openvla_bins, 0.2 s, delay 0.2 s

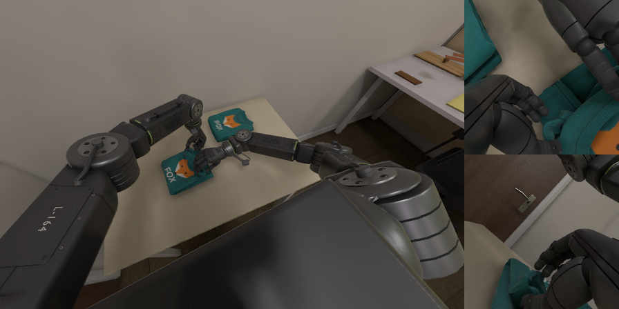R -115 62 611, -62 66 42, -63 -9 -77, 31, tips 13 18 105, 18 61 105, 4 61 105, -11 61 102, -23 62 92. L -169 -25 667, -55 70 46, -65 -2 -76, 31, tips 12 -17 104, 17 -61 105, 3 -61 105, -10 -60 102, -24 -63 92. Base. Camera 599, 0 -54 -84

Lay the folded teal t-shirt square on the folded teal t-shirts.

131 125 125 131 132 126 95 128 128 128 128 128 128 128 128 128 128 128 128 128 128 128 132 125 126 132 134 124 95 128 128 128 128 128 128 128 128 128 128 128 128 128 128 128 128 128 128
